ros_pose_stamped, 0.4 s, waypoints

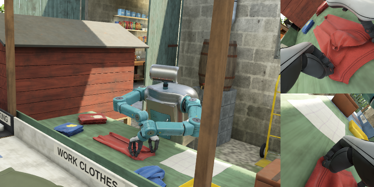R 441 203 16, 0 0 -100, 0 100 0, 0, tips 13 42 122, 17 54 125, 4 53 124. L 587 204 29, 0 -2 -100, -6 100 -2, 0, tips 14 -39 124, 21 -51 125, 4 -55 125. Base. Camera 1670 1322 718, -68 -70 -20, -72 69 6
right_pose: {position: {x: 0.4412, y: 0.2034, z: 0.0157}, orientation: {x: -0.001, y: 1.000, z: -0.002, w: 0.001}}
right_gripper: {position: 0.0000}
right_thumb: {thumb_x: 0.0126, thumb_y: 0.0424, thumb_z: 0.1221}
right_index: {index_x: 0.0169, index_y: 0.0541, index_z: 0.1248}
right_middle: {middle_x: 0.0041, middle_y: 0.0528, middle_z: 0.1239}
left_pose: {position: {x: 0.5874, y: 0.2036, z: 0.0291}, orientation: {x: 0.028, y: -1.000, z: 0.008, w: 0.001}}
left_gripper: {position: 0.0000}
left_thumb: {thumb_x: 0.0140, thumb_y: -0.0386, thumb_z: 0.1242}
left_index: {index_x: 0.0210, index_y: -0.0506, index_z: 0.1253}
left_middle: {middle_x: 0.0038, middle_y: -0.0549, middle_z: 0.1249}
base: {forward: 0.0000, left: 0.0000, turn_left: 0.000}

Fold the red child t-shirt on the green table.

right_pose: {position: {x: 0.4415, y: 0.2031, z: 0.0148}, orientation: {x: -0.001, y: 1.000, z: -0.002, w: 0.001}}
right_thumb: {thumb_x: 0.0184, thumb_y: 0.0627, thumb_z: 0.1130}
right_index: {index_x: 0.0200, index_y: 0.0361, index_z: 0.1167}
right_middle: {middle_x: 0.0047, middle_y: 0.0463, middle_z: 0.1207}
left_pose: {position: {x: 0.5868, y: 0.2060, z: 0.0292}, orientation: {x: 0.028, y: -0.999, z: 0.024, w: 0.002}}
left_gripper: {position: 0.0142}
left_thumb: {thumb_x: 0.0150, thumb_y: -0.0327, thumb_z: 0.1242}
left_index: {index_x: 0.0210, index_y: -0.0610, index_z: 0.1252}
left_middle: {middle_x: 0.0038, middle_y: -0.0609, middle_z: 0.1250}
base: {forward: -0.0001, left: 0.0000, turn_left: 0.000}
